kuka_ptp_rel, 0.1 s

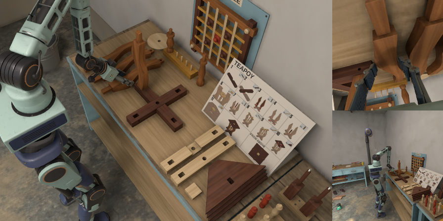R joints -30 63 -4 130 19 -49 12, 464 125 54, 61 0 -79, 0 100 0, 64. Torso joints 438. Base. Camera -40 -829 1247, 37 46 -81, 79 -61 1

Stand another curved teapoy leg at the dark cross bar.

PTP_REL {A1 0.04, A2 0.90, A3 0.05, A4 -0.71, A5 0.00, A6 -0.18, A7 0.05}
